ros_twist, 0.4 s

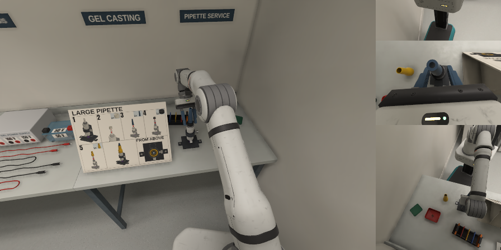R 589 212 157, -52 -21 -83, -36 93 -1, 45. Camera 7 159 670, 73 8 -67, 11 -99 0

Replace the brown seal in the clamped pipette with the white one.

twist: {linear: {x: 0.000, y: 0.000, z: 0.000}, angular: {x: 0.02, y: 0.00, z: -0.41}}
gripper: {position: 0.000}
